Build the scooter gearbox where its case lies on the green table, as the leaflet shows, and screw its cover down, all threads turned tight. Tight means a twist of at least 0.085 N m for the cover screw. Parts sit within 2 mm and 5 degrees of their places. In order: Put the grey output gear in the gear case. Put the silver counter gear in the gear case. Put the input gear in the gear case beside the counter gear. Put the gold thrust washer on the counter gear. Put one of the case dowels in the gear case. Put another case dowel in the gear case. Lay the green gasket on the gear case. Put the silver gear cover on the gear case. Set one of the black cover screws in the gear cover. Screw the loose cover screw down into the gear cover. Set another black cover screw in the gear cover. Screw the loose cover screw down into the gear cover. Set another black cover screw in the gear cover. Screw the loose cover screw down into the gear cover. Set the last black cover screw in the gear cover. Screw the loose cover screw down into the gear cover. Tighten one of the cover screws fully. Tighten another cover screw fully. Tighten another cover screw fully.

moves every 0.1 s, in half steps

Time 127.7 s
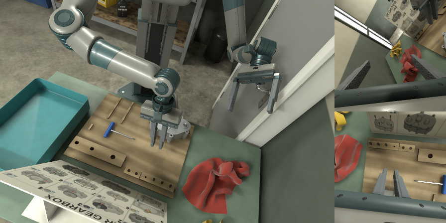C553 R521667329506595470404514523021e442597390 L593623350473536411442568545128e623650477

R505492383453382509500
R508492385453384509500
R505498395456392506500
R506510411460408505500
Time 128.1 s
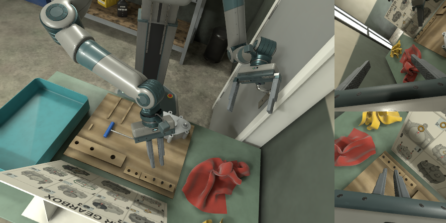C553 R522666311525587458409507460021e437593389 L593623350473536411442568545128e623650477

R504522434470430503500
R503536459480454502500
R500542480488476500500
R501538494
